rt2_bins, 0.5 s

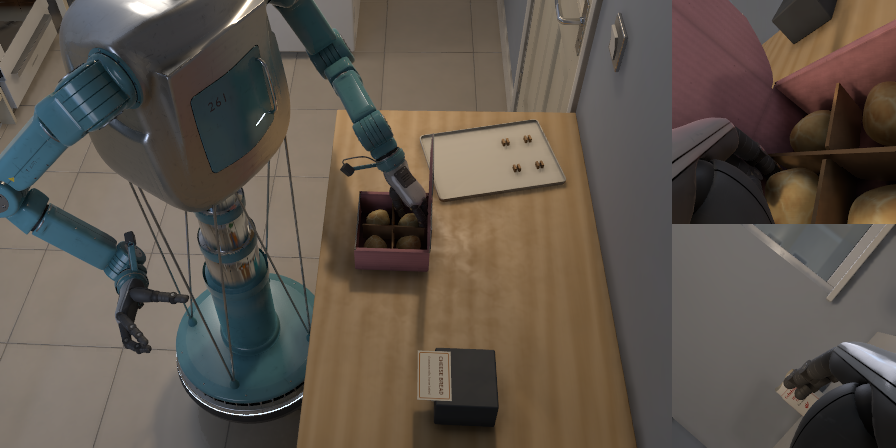R 223 -376 137, 98 12 15, 11 -99 8, 96, tips 15 -12 123, 21 106 124, 4 106 125. L 434 162 27, 10 6 -99, -97 24 -9, 32, tips 15 -14 124, 15 -77 126, 6 -43 68. Base. Camera 987 -801 1309, -41 51 -76, 82 57 -5

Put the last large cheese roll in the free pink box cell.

0 128 128 128 128 128 128 0 128 128 128 128 128 128 128 128 128 128 128 147 128 128 128 170 128 127 128 128 128 128 128 128 131 128 128 128
